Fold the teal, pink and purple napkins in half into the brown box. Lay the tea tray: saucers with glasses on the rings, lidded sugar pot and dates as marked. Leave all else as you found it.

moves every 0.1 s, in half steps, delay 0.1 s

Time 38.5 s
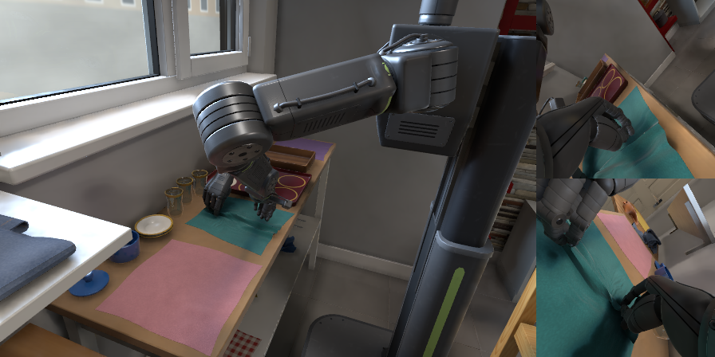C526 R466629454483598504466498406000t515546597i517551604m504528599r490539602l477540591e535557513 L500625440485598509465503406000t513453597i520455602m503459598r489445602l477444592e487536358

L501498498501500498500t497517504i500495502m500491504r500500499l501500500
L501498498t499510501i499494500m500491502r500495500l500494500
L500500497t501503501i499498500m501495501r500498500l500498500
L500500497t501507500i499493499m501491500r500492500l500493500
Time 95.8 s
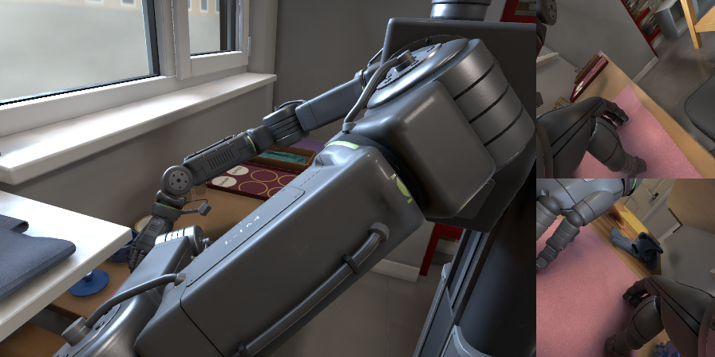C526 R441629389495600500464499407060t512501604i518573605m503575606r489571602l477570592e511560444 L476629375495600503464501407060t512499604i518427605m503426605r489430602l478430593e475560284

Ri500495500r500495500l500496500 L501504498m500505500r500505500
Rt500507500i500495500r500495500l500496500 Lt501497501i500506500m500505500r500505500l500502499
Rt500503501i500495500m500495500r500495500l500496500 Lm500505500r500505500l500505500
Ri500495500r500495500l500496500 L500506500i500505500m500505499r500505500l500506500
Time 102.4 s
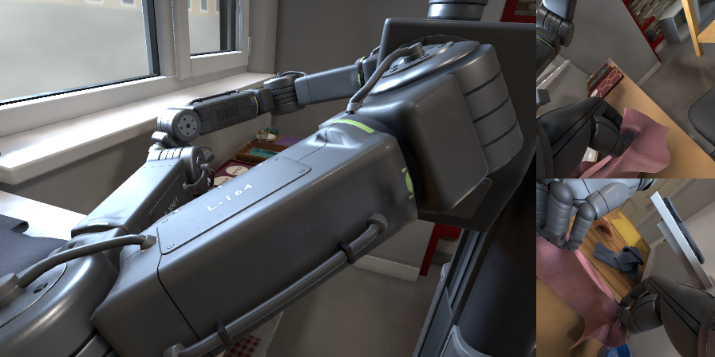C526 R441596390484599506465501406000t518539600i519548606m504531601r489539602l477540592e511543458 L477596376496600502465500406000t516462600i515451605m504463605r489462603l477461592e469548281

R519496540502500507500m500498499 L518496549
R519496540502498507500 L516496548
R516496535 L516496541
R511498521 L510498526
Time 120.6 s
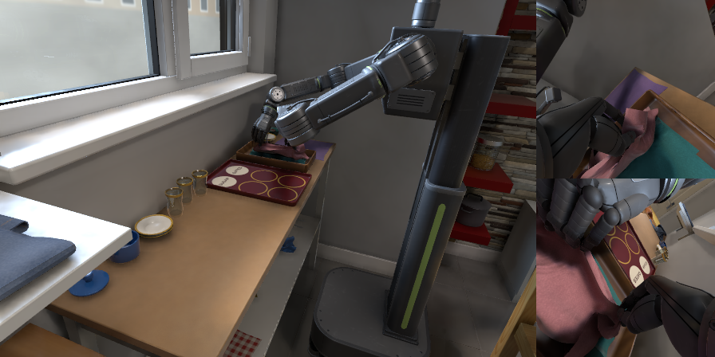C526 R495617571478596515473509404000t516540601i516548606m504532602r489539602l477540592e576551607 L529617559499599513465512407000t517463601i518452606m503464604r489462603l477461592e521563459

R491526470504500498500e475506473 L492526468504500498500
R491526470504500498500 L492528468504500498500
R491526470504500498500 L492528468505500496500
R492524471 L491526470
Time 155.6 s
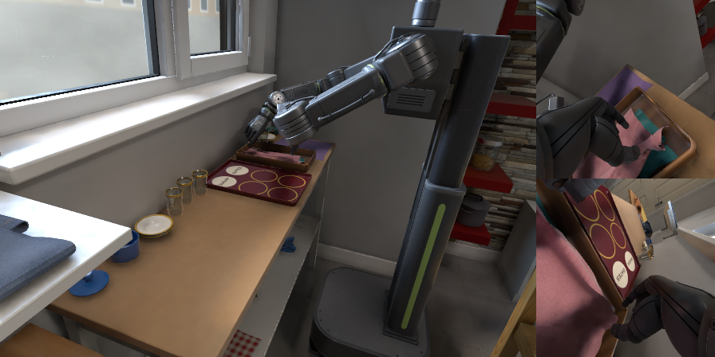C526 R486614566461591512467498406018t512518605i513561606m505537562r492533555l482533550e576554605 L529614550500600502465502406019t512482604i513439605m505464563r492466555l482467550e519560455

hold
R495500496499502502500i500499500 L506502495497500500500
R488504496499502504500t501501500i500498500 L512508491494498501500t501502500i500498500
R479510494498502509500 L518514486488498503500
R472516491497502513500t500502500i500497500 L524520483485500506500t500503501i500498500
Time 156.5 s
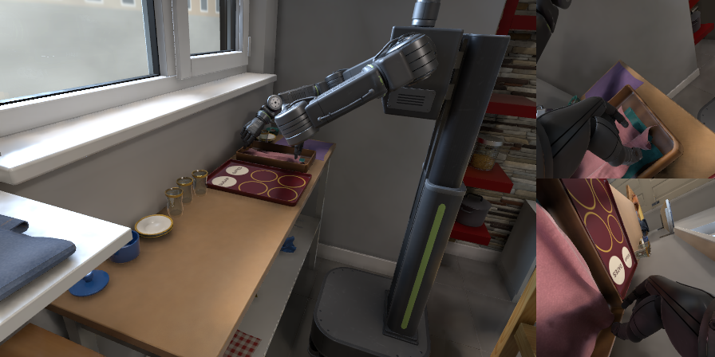C526 R480618564454588511465494406014t513520605i513558606m505537562r492533555l482533550e574558600 L533619546497600492466492406023t513485605i513436606m505464563r492466555l482467550e520561456

R497526498500500503500 L506526495
R500526500t500501500 L504526498t500499500i500501500
R501524498 L501522498
R500520497 L501518498
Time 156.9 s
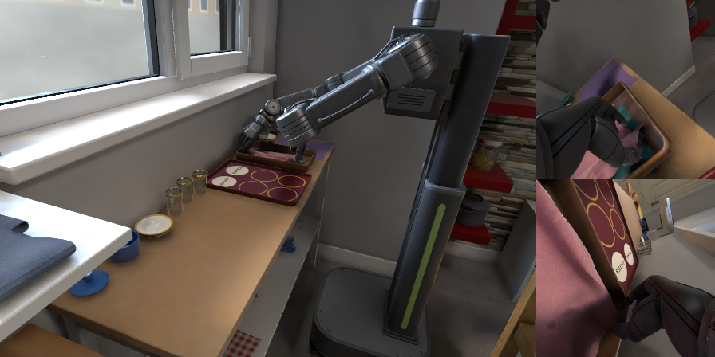C526 R479622564453588511465493406014t513521605i513558606m505537562r492533555l482533550e574560597 L534623546497599490466489407022t513485604i513436606m505464563r492466555l482467550e521563457

L501512498
hold
hold
Rt500501500i500498500 Lt500498500i500503500
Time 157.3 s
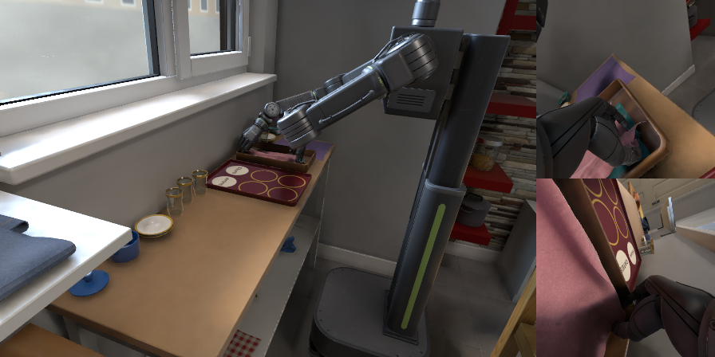C526 R478624564453588511465493406014t513521605i513558606m505537562r492533555l482533550e573561596 L534625546497599490466489407022t513484604i513437606m505464562r492466555l482467550e521564457

Rt500506498i500493498l501500500 Lt500495499i500506499
Rt500502500i500498500 Lt500498500i500502500
Lt500494499i500506499
Rt500500501i500500501 Lt500499500i500501500
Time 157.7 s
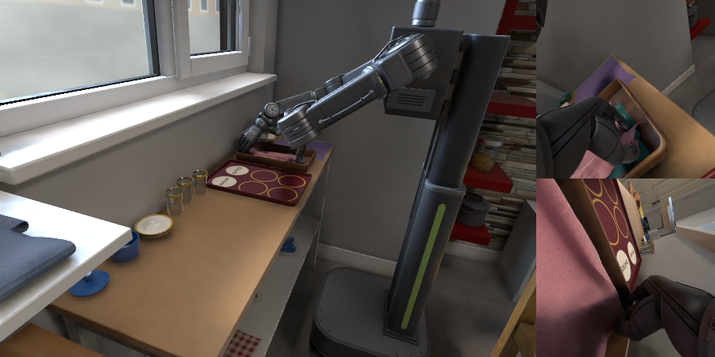C526 R478624564453588511465493406009t513524604i513555606m505537562r492533555l482533550e573561596 L534625546497599490466489407016t513480604i513441605m505464562r492466555l482467550e521564457

Rt500503499i500495499 Lt500499500i500502500
Rt500501500i500499500 Lt500492499i501508498m500500498r500500498l500500499
Lt500499500i500501500m500499500r500499500l500501500
Rt500501500i499500500 Lt500493499i500507499m500500499r500500499l500500499
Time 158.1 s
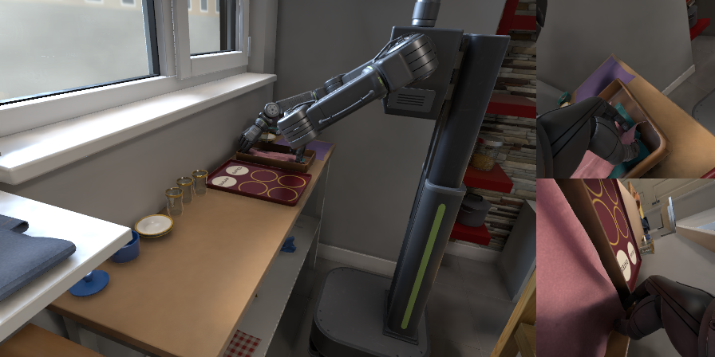C526 R478624564453588511465493406007t513525604i513553606m505537562r492533555l482533550e573561596 L534625546497599490466489407008t513475603i514447604m505464561r492466554l482467549e521564457

Rt501507498i501491497m500500499 Lt501487496i501513496m500500497r500500498l500500498
Rt501514496i502485495m500500497r500500498l500500498 Lt502481494i503519493m500500497
Rt500500501i500501500m499500500r500501500l500499500 Lt502484494i503515494m500500497r500500498l501500498
Rt500503500i500498500r500501500 Lm500500497r500500498l501499498
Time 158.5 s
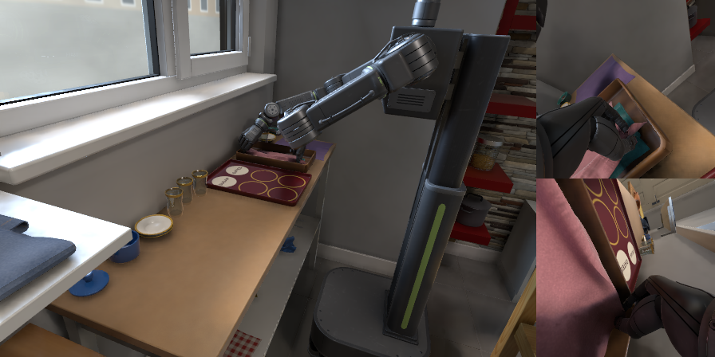C526 R478624564453588511465493406000t513531603i514545603m505537561r492534554l482533549e573561596 L534625546497599490466489407000t514467602i515455602m505463558r492466553l482467547e521564457

Rt501511496i502490496m500500498r500501498l500500499 Lt501487495i502513495r500500498
Rt502519492i503482492 Lt501486495i501513494m500500497r500500498l500500498
Rl501500498 Lt500485494i499514493r500500498l500500498
Rm500500497r500500498l501500498 Li496513494m500500498r500500498
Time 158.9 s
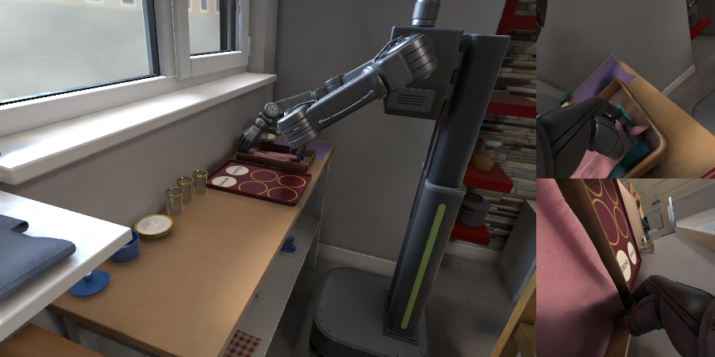C526 R478624564453588511465493406000t514532603i516545604m505537559r492534553l482533548e573561596 L534625546497599490466489407000t512464601i520457603m505463555r492466550l482466545e521564457

Rt501518492i501484492r500500498 Lt503487495m500499498r500499498l500499498
Rm500500497r500500498l500500498
Rr500500498l500500498 Lt504488495r500499499
Ri501483492m500500498r500500498 Li497510495r500499499
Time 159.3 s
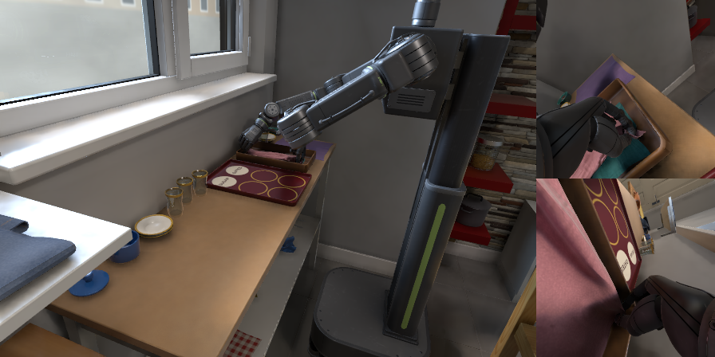C526 R478624564453588511465493406000t514532603i516545604m505537556r492534551l483533546e573561596 L534625546497599490466489407000t510459600i520460602m505462553r492466548l482465543e521564457

Rm500500498r499500498l500501498
Rm500500498r499501498 Li499511495
Rt502519492m500501498 Li502512494r499499499
Rr500501499l500501499 Lt509491497
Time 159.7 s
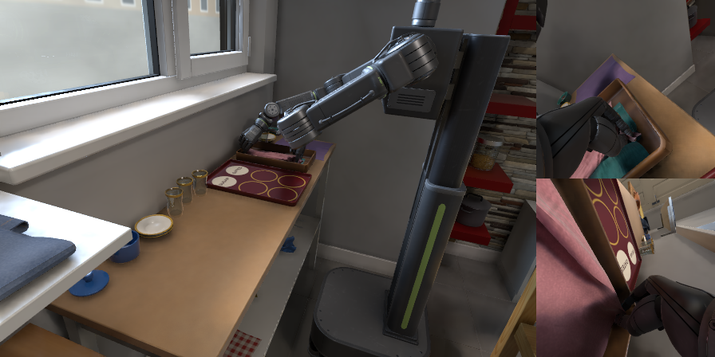C526 R478624564453588511465493406000t514532603i515544604m505538553r491535548l482534543e573561596 L534625546497599490466489407000t506459599i515461602m505462553r491464547l482465543e521564457

Ri502483492r500501499 Li503512494
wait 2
Rt502520491i503482491 Lt509490496i503512493
hold
R504494498 L502494497
R506488499 L502488497i502511494
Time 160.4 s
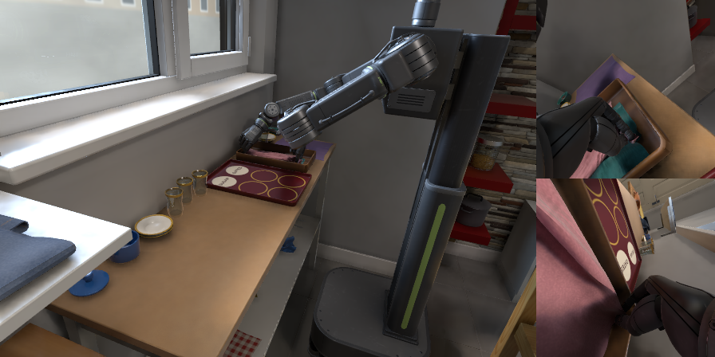C526 R478624564453588511465493406000t513532604i515544604m505538553r491536547l482535543e573561596 L534625546497599490466489407000t505458599i515463601m505462553r491464547l482465543e521564457

R507480498 L504478495
R510472497 L505472494
R511468496 L508466493e488484493
R511466496 L508464493e486482495
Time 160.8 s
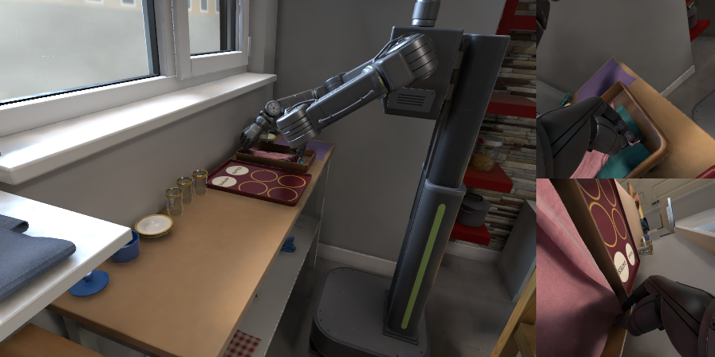C526 R479621564453587511465493406000t513532604i515544604m505538553r491536547l482535543e574560598 L534621545497599490466489407000t506458599i516465601m505462553r491464547l482465543e520562456

R512466494 L506464492
R511466496 L505466494
R511470496 L505470494
R507476498 L505476496
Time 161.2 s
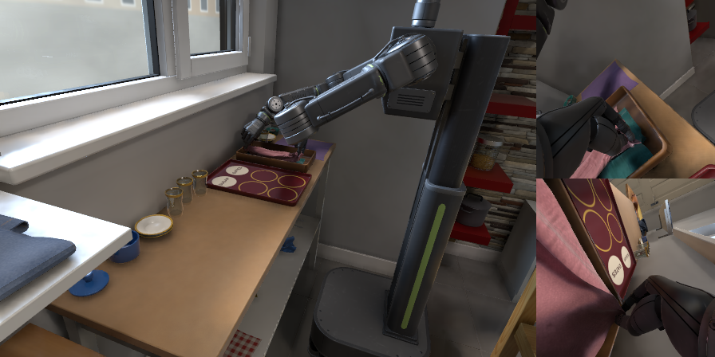C526 R481616564453587511465493406000t513532604i515544604m505538553r491536547l482535543e576557602 L535616544497599490466489407000t506458599i516465601m505462553r491464547l482465543e519560455

R505484496 L505484496
hold
hold
hold
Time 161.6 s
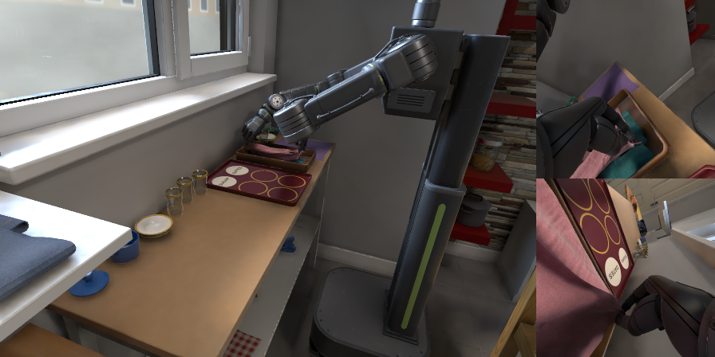C526 R481614563453588511465493406000t513532604i515544604m505538553r491536547l482535543e576557603 L535614544497599490466489407000t506458599i516465601m505462553r491464547l482465543e518559454

L501498498
hold
Re496490502
hold
Re491478505
Re488474506 L501498498
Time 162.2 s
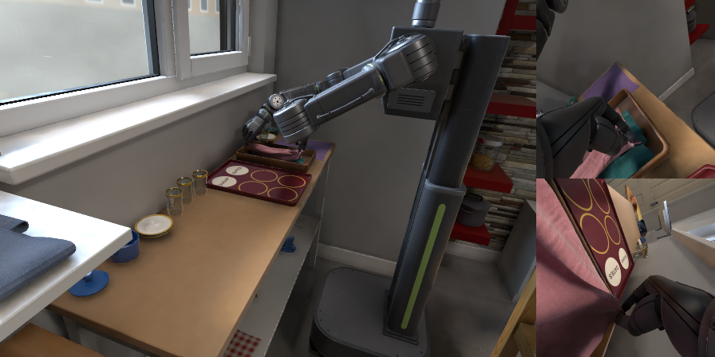C526 R481614563453587511465493406000t513532604i515544604m505538553r491536547l482535543e575555603 L535614544497599490466489407000t506458599i516465601m505462553r491464547l482465543e518559454

R504494498 L501494498
R504486498 L504488498503500500500
R508476496501500498500 L506476495
R511464493502500497500 L508466493506500499500
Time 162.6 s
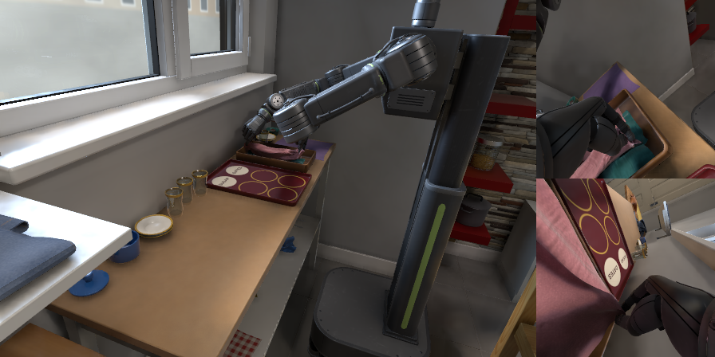C526 R481613563453587511465493406000t513532604i515544604m505538553r491536547l482535543e574552605 L535613544497600491466490406000t506458599i516465601m505462553r491464547l482465543e518559454

R515454491504500495500 L509454492507500498500
R515444491504500495500 L512446491508500496500
R515440491504500495500 L513442490508500496500
R515438491504500495500e496458518 L513440490508500496500
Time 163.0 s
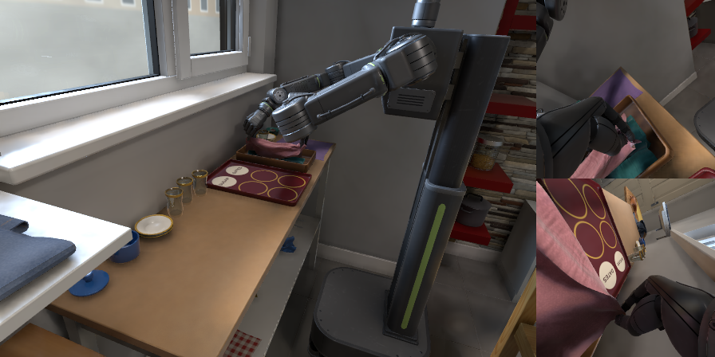C526 R484604562455588513465496406000t513532604i515544604m505538553r491536547l482535543e575547608 L537604543498600495466495406000t506458599i516465601m505462553r491464547l482465543e517557451

R516440489504500495500 L513440487507500498500
R514442488504500495500 L511442486507500498500e500498480
R510448480504500495500 L507450478507500498500
R503458470504500495500 L503460470
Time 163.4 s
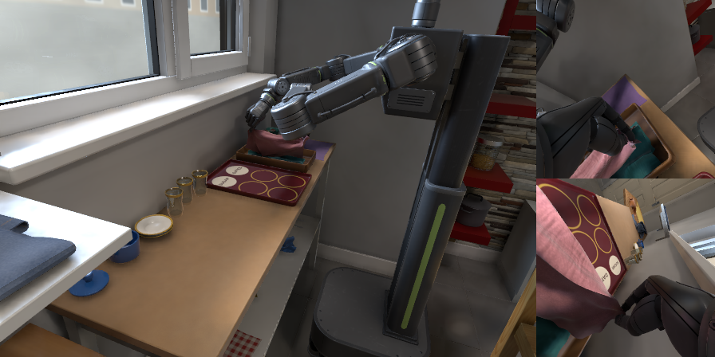C526 R485597561457589515465498406000t513532604i515544604m505538553r491536547l482535543e574541610 L538597541500600498466498406000t506458599i516465601m505462553r491464547l482465543e517556448

R496472456 L493476457504500498500
R487486445 L486488446
R480496434 L482498435
R477502429 L478504430
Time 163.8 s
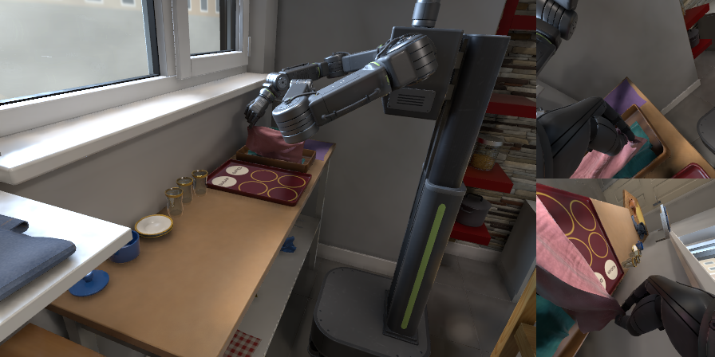C526 R483594552459590515465500406000t513532604i515544604m505538553r491536547l482535543e570539607 L536594533500600500466500406000t506458599i516465601m505462553r491464547l482465543e517555440

R477506426 L475508428
R477510429 L477510429
R479516433 L478516434
R479520438 L479522438
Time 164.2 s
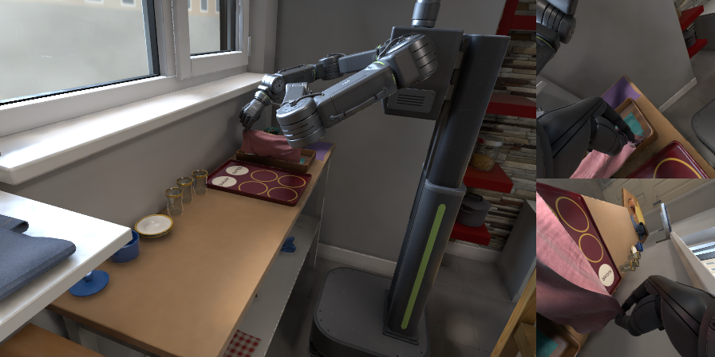C526 R480595543459590516465500406000t513532604i515544604m505538553r491536547l482535543e564541600 L533595523500600500466500406000t506458599i516465601m505462553r491464547l482465543e520553428

R482528445e470516451 L481530447
R484534452e473516454 L482536451
R484538455 L483540456
R485540458 L485542458
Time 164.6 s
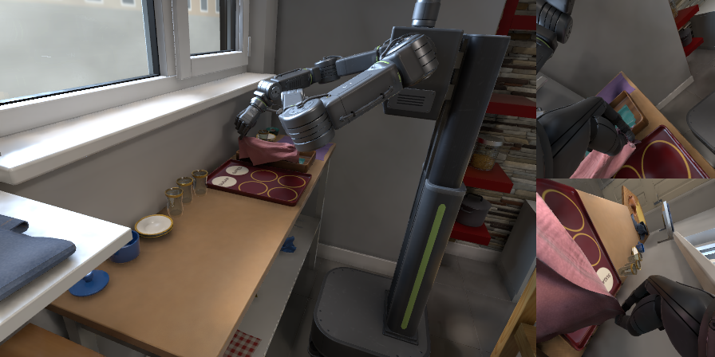C526 R476601534459590516465500406000t513532604i515544604m505538553r491536547l482535543e560543593 L529601515501600500466500406000t506458599i516465601m505462553r491464547l482465543e523552420

R485540458 L484542459
R485540461 L484540459e515494471
R486540459 L486538459e514492473
R488536460 L488536460
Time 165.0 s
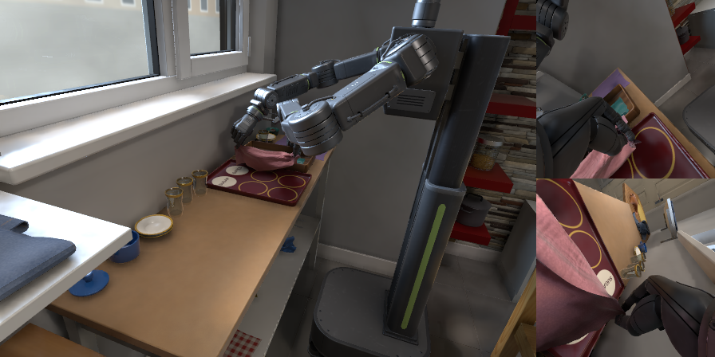C526 R473608528459590515465500406000t513532604i515544604m505538553r491536547l482535543e557547585 L526608508501600500466500406000t506458599i516465601m505462553r491464547l482465543e526552415

R488534460 L488534460
R488530460 L488532460
R488530460 L488532460
R488530460 L488532460
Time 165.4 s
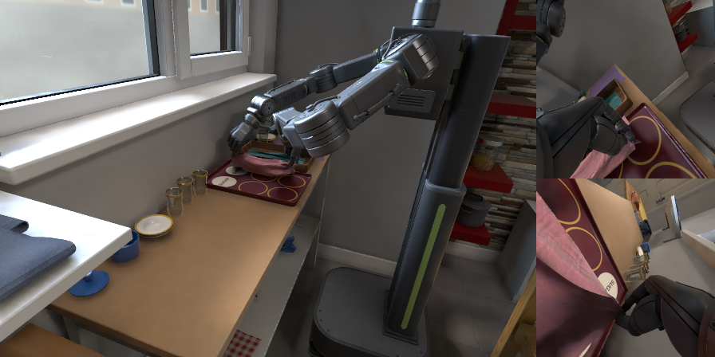C526 R471613522459590516465500406000t513532604i515544604m505538553r491536547l482535543e555550577 L524613502501600500466500406000t506458599i516465601m505462553r491464547l482465543e528551411

R489530461 L487530462
R489528461 L487530462
R491528463 L488528463
R490526464 L490528464
